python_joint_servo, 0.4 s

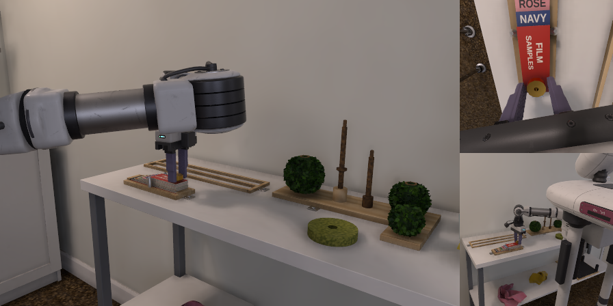R joints 49 95 -88 109 -85 91 -39, 709 44 831, -1 0 -100, 99 16 -1, 34. Torso joints 539. Base. Camera 46 -623 1105, 78 59 -23, 61 -80 0
arm.servo_j([0.861, 1.651, -1.536, 1.905, -1.476, 1.583, -0.685])
arm.gripper.move(0.034)
torso.move(0.539)
base.move(0.000, 0.000, 0.000)

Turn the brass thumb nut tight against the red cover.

arm.servo_j([0.862, 1.630, -1.521, 1.908, -1.494, 1.601, -1.663])
